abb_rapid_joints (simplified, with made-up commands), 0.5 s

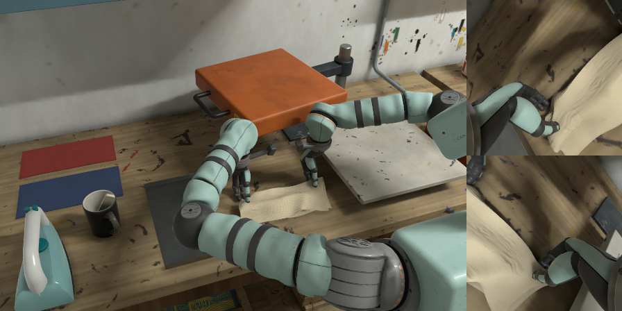R joints 111 20 -96 64 -101 86 -141, 533 62 23, -53 0 -85, 85 0 -53, 1, tips 13 28 105, 18 42 105, 3 42 106. L joints 72 63 -51 91 116 -113 78, 533 264 27, -53 0 -85, -85 0 53, 33, tips 13 -16 105, 17 -62 106, 3 -62 105. Torso joints 185. Camera -271 556 832, 75 -24 -61, -32 -95 -1
T_ROB_R: MoveAbsJ [111.0,19.7,-95.9,63.7,-100.8,85.9,-141.0], v10, fine, tool0;
T_ROB_R: g_MoveTo 1.3;
T_ROB_R: Set_thumb [13.3,28.4,104.9];
T_ROB_R: Set_index [17.9,42.1,105.5];
T_ROB_R: Set_middle [3.5,42.4,105.6];
T_ROB_L: MoveAbsJ [71.7,62.7,-50.8,91.3,115.9,-112.6,78.4], v10, fine, tool0;
T_ROB_L: g_MoveTo 33.2;
T_ROB_L: Set_thumb [12.9,-16.4,104.8];
T_ROB_L: Set_index [17.4,-62.4,105.6];
T_ROB_L: Set_middle [3.1,-62.1,105.2];
Set_torso [184.9];

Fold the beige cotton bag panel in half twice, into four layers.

T_ROB_R: g_MoveTo 0.0;
T_ROB_R: Set_thumb [13.2,31.2,104.1];
T_ROB_R: Set_index [17.7,40.3,104.9];
T_ROB_R: Set_middle [3.5,41.6,105.2];
T_ROB_L: MoveAbsJ [71.4,65.9,-46.8,96.6,113.2,-110.2,73.3], v80, fine, tool0;
T_ROB_L: g_MoveTo 53.4;
T_ROB_L: Set_thumb [12.9,-6.3,104.8];
T_ROB_L: Set_index [17.4,-72.6,105.6];
T_ROB_L: Set_middle [3.1,-72.3,105.3];
